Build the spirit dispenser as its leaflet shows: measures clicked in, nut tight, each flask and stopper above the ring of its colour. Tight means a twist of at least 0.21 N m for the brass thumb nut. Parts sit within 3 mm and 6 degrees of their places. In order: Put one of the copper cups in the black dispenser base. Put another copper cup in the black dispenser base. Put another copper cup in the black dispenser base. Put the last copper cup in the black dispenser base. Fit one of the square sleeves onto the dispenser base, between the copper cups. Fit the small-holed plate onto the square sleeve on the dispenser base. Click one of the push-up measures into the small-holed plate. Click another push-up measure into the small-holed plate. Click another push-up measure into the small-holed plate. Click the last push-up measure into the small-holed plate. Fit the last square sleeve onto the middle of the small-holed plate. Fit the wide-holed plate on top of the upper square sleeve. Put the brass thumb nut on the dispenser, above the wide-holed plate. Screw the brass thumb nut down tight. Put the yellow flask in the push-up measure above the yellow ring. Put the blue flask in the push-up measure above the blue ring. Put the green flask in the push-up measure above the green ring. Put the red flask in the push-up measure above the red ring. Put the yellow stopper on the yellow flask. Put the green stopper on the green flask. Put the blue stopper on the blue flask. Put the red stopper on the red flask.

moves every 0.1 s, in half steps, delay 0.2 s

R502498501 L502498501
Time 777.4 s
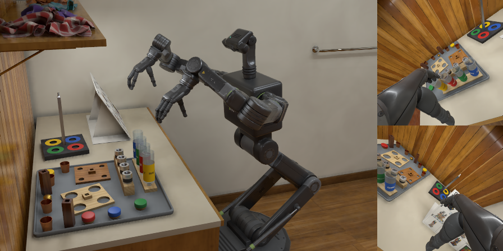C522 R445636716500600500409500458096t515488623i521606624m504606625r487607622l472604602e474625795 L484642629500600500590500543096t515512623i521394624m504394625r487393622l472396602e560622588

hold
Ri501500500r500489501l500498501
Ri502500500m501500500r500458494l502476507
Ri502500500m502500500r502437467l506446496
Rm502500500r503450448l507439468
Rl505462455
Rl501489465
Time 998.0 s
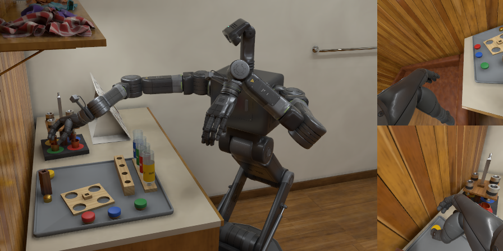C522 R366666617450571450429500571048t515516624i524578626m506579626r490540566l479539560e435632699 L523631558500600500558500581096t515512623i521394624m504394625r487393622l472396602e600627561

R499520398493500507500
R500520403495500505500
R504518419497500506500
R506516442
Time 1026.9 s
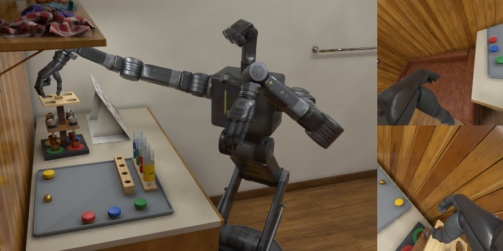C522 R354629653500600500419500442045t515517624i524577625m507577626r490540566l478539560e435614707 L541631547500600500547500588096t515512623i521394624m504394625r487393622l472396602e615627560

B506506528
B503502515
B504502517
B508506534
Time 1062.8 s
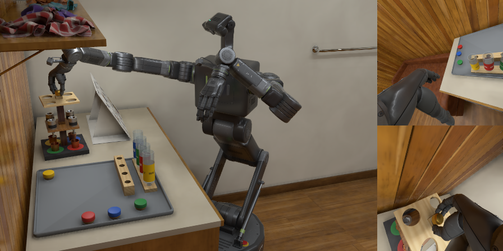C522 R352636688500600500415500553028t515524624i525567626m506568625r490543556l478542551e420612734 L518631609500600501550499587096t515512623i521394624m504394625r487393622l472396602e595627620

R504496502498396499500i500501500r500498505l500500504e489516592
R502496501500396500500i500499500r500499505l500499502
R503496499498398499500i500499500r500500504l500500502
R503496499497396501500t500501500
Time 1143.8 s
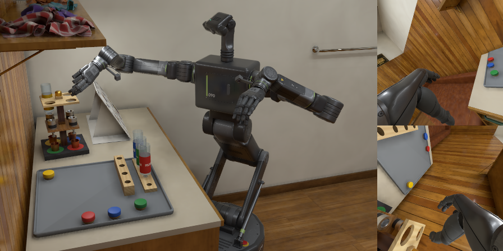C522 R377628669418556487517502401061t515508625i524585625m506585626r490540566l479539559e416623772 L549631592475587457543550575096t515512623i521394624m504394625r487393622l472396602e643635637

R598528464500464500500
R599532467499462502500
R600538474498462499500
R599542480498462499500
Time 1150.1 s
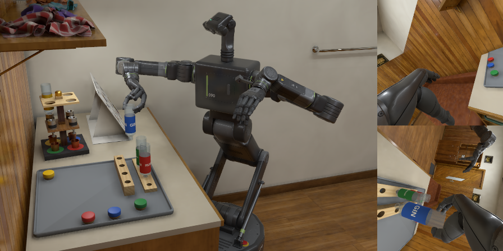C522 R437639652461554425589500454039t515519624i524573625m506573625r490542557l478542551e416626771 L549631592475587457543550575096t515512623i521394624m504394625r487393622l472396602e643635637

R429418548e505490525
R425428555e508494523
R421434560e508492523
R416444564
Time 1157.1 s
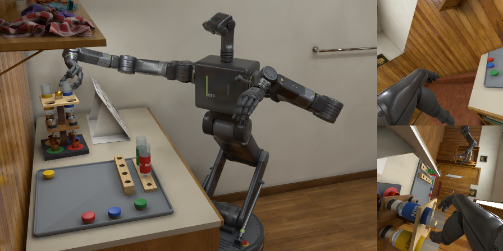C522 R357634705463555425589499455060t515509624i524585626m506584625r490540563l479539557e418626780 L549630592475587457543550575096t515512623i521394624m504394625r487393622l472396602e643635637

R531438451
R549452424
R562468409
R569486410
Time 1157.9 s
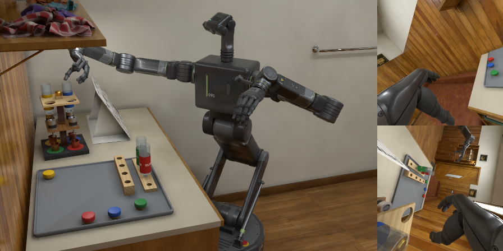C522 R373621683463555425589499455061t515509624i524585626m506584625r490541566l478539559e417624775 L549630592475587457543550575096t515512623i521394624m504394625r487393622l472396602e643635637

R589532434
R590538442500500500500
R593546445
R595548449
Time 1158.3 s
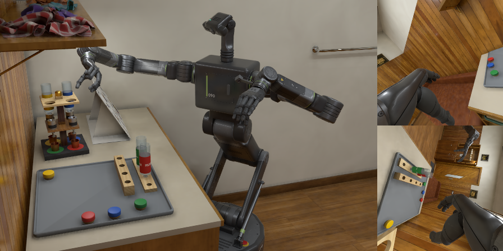C522 R390625668463555425589499455061t515509624i524585626m506584625r490541566l478539559e417625776 L549631592475587457543550575096t515512623i521394624m504394625r487393622l472396602e643635637

R593548452
R595548453499500502500
R595548453e495500479
R595548453e495496468
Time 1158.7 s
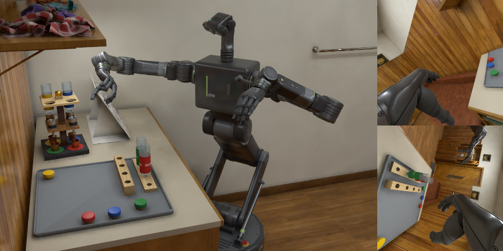C522 R408635657462555426589500455061t515509624i524585626m506584625r490541566l478539559e416627774 L549630592475587457543550575096t515512623i521394624m504394625r487393622l472396602e643635637

R593546454
R595546453
R596546452
R593544450
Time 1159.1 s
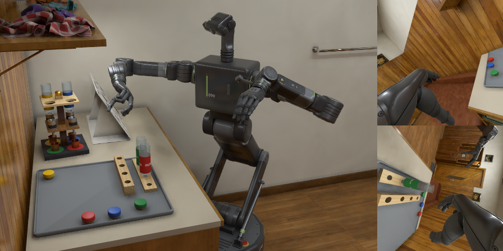C522 R427645647462555426589500454061t515509624i524585626m506584625r490541566l478539559e415627768 L549630592475587457543550575096t515512623i521394624m504394625r487393622l472396602e643635637

R585542450500502500500
R573536457
R553528469
R527516483
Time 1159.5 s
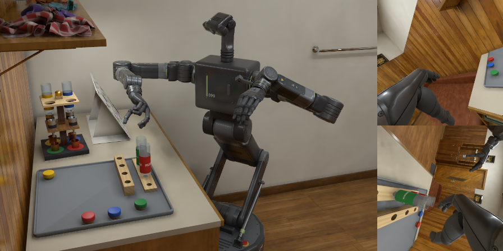C522 R445654637462555426589500454061t515509624i524585626m506584625r490541566l478539559e414629755 L549631592475587457543550575096t515512623i521394624m504394625r487393622l472396602e643635637

R510508494
R502504501
hold
hold
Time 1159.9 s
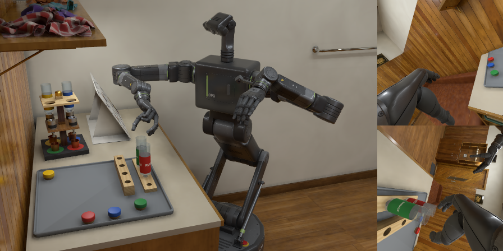C522 R453659632461555426589500454061t515509624i524585626m506584625r490541566l478539559e415631747 L549631592475587457543550575096t515512623i521394624m504394625r487393622l472396602e643635637

hold
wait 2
R498498504
hold
R498498504
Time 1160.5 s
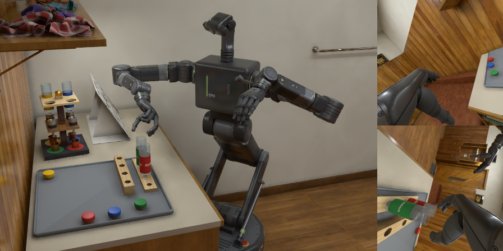C522 R453659632461555426589500454061t515509624i524585626m506584625r490541566l478539559e415632747 L549631592475587457543550575096t515512623i521394624m504394625r487393622l472396602e643635637

hold
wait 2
R501516503t500502500m500499500e500502500
R501532503498500499500t500508500i500497500m500496500r500500499l501500499e500512504
R501544503t500503500i500499500m500499500r500499500l501500500e501520503
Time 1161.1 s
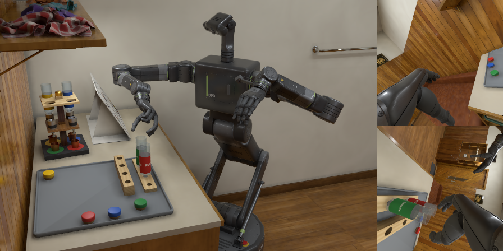C522 R452659633461555426589500454061t515509624i524585626m506584625r490541566l478539559e415632748 L549631592475587457543550575096t515512623i521394624m504394625r487393622l472396602e643635637

R499542502t500499500i500499500
R501538503r500500501
R502526501
R502512501
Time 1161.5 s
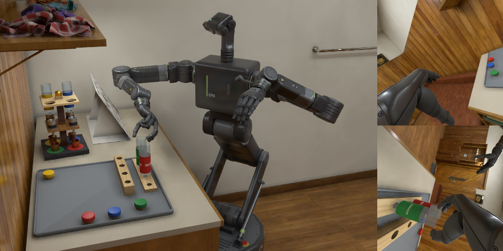C522 R452667633462555425589500454055t515513624i524583626m506583625r490540566l479539559e415635748 L549631592475587457543550575096t515512623i521394624m504394625r487393622l472396602e643635637

hold
hold
Rt500503500i500497500m501497500
Rt500506500i500495500m501495500
Rm500495500
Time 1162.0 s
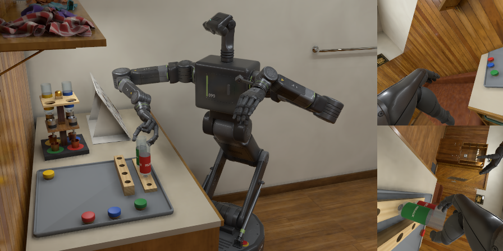C522 R452671633462554425589499454058t515511624i524583626m506583625r490540566l479539559e415637748 L549631592475587457543550575096t515512623i521394624m504394625r487393622l472396602e643635637

Rt500505500i500495500m500495500
Rt500504500i500495500m500495500
Rt500504500i500495500m500495500
Rt500504500i500494500m500495500
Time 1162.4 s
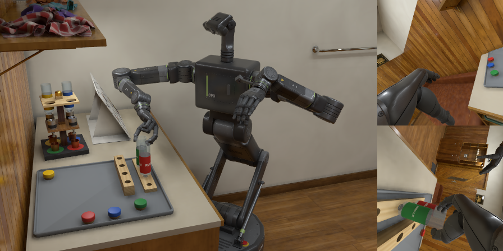C522 R452671633462554425589500454045t515517624i524577626m506577625r490540566l479539559e415637748 L549631592475587457543550575096t515512623i521394624m504394625r487393622l472396602e643635637

Rt499500500i500499500m500499500
Rt500509499i500496499m500497499r500500499
Rt501517497i499493499m500494498r500500497l500500497
Rt502523495i499490498m499490497
Rr500500497
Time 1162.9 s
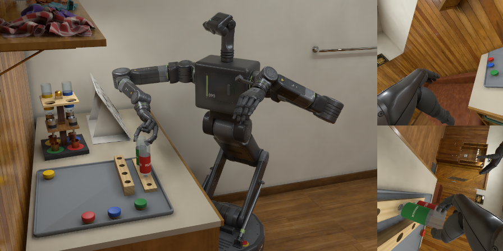C522 R452671633462554425589500454042t515517625i524574626m506574625r490540566l479539559e415637748 L549631592475587457543550575096t515512623i521394624m504394625r487393622l472396602e643635637

Rt502522495i499488498m499488497r500500497l500500498
Rr500500497l501501498
Rr500500497l501501498
Rr500500497l500501498
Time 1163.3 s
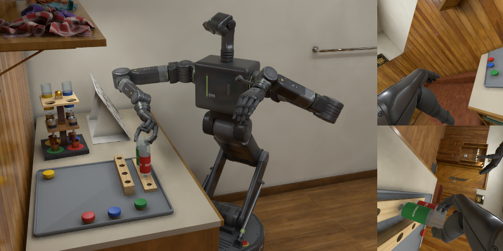C522 R452671633462554425589500454039t515519624i524573626m506574625r490540562l479540556e415637748 L549631592475587457543550575096t515512623i521394624m504394625r487393622l472396602e643635637

R499484502
R499456502r500501497l500500498
R485430508
R460418520i499488497l500501498
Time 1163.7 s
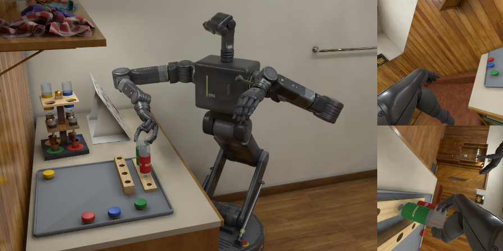C522 R452670633462555426589500454039t516519624i524573626m506573625r490540559l479541553e415636748 L549631592475587457543550575096t515512623i521394624m504394625r487393622l472396602e643635637

R435416529
R420420530t501523495r499501499
R413424526500502500500
R413424524
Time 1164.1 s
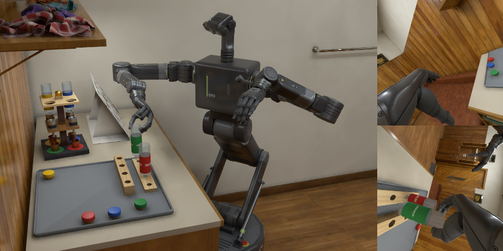C522 R445655636461554425589500454039t516519624i524573626m506573625r490541557l478542551e414628754 L549631592475587457543550575096t515512623i521394624m504394625r487393622l472396602e643635637

R413422519500502500500t500523495r500502499
R412420516500502500500
R412422516499504502500
R412424516499506502500e501480498
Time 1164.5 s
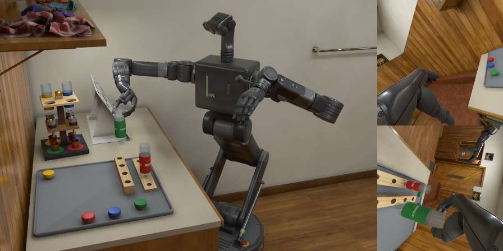C522 R425638641461554426588500453039t515519624i524573625m506573625r490543556l478542551e415624761 L549631592475587457543550575096t515512623i521394624m504394625r487393622l472396602e643635637

R411428518500508500500e501478494
R409428522500508500500e501478494
R406434527500510500500e501482494
R404438531499512502500e504480493
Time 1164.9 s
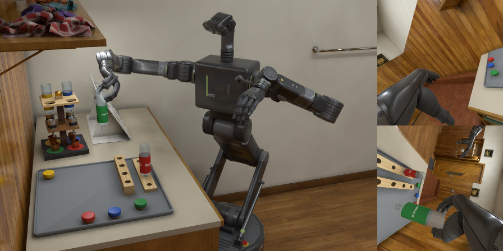C522 R407624644458554427586500449039t514519624i524573625m506573625r490543555l478542551e415621761 L549630592475587457543550575096t515512623i521394624m504394625r487393622l472396602e643635637

R406444536499514502500
R406450540502516501500
R403456546502520501500
R403462550499522502500
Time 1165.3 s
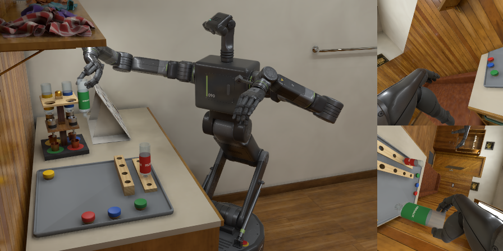C522 R390613650453554430583500444039t514519624i524573625m506573625r490543555l478542551e415618760 L549631592475587457543550575096t515512623i521394624m504394625r487393622l472396602e643635637

R404466553499524502500
R404472557499526502500t502523495m500489497e504482502
R408480557502528501500e505480503
R412486559501532503500e502482508
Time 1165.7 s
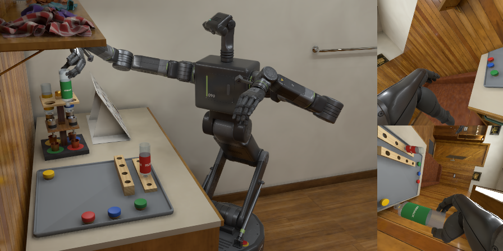C522 R370606660443554438574500433039t514519624i524573625m506573625r490543555l478542551e415615758 L549631592475587457543550575096t515512623i521394624m504394625r487393622l472396602e643635637

R428492550501528503500e502494505
R447498540499524502500e498498508
R470504522500516500500
R488504510
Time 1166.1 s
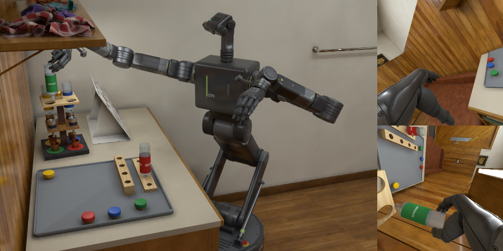C522 R351603671432554450560501420039t515519624i524573625m506573626r490543555l478542551e416612759 L549630592475587457543550575096t515512623i521394624m504394625r487393622l472396602e643635637

hold
hold
hold
hold
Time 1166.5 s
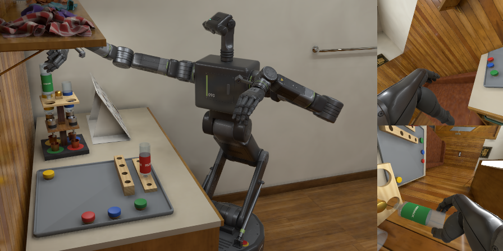C522 R347605674429554455554501416039t515519624i524573625m506573626r490543555l478542551e416612760 L549631592475587457543549575096t515512623i521394624m504394625r487393622l472396602e643635637

hold
Rt503523495
R504496500
R506496501
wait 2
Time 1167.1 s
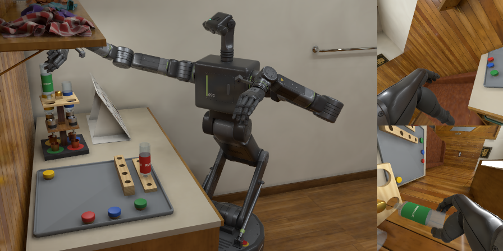C522 R347604674429554455554501416039t516519625i524573625m506573625r490543555l478542551e416612760 L549630592475587457543550575096t515512623i521394624m504394625r487393622l472396602e643635637

hold
R504504500501500503500
R506512497
R505516498501500503500
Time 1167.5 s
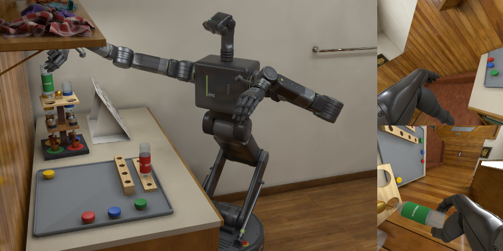C522 R347604674429554455554501416039t516519625i524573625m506573625r490543555l478542551e416612760 L549630592475587457543550575096t515512623i521394624m504394625r487393622l472396602e643635637

R504516500501500503500
R504516500
R504518500
R502518501
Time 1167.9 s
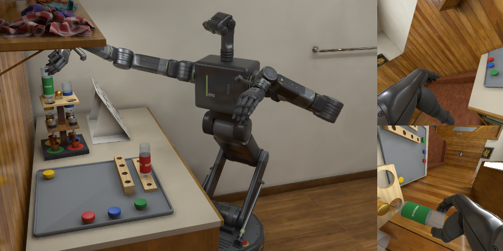C522 R348608674428552455554502416039t516519625i524573625m506573625r490543555l478542551e416614762 L549630592475587457543550575096t515512623i521394624m504394625r487393622l472396602e643635637

R502520501
R502520501
R502522501
R502528501
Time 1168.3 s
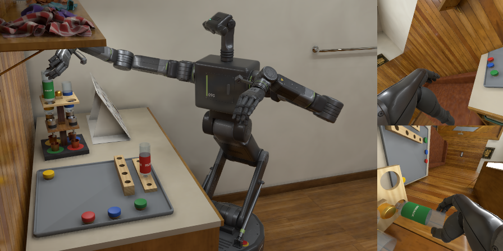C522 R348613674428552455554503416039t516519625i524573625m506573625r490543555l478542551e416617764 L549630592475587457543550575096t515512623i521394624m504394625r487393622l472396602e643635637

R502534501
R504542502
R501548503
R501546503
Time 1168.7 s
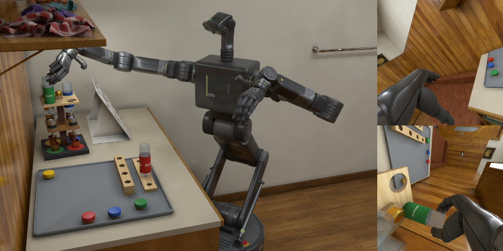C522 R348619674428552455554502416039t516519625i524573625m506573625r490543555l478542551e415619766 L549630592475587457543550575096t515512623i521394624m504394625r487393622l472396602e643635637

R502538501t501523494
R504526500
R503518499
R503516499
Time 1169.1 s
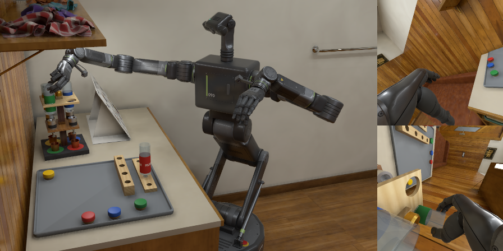C522 R347628674428552455554502416039t516519624i524573625m506573625r490543555l478542551e415623769 L549630592475587457543550575096t515512623i521394624m504394625r487393622l472396602e643635637

R502516501
R502516501
R502512501
R502506501
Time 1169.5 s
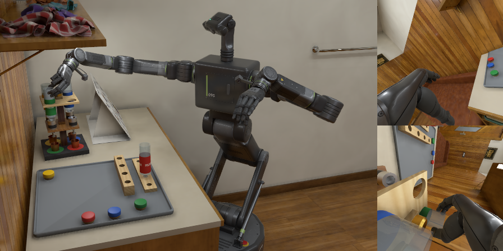C522 R347632674428552455554503416039t516519624i524573625m506573625r490543555l478542551e416624770 L549630592475587457543550575096t515512623i521394624m504394625r487393622l472396602e643635637

hold
hold
hold
Rt501517497i499492499m500492498
R502500501500498500500t500506499i500497499m500497499
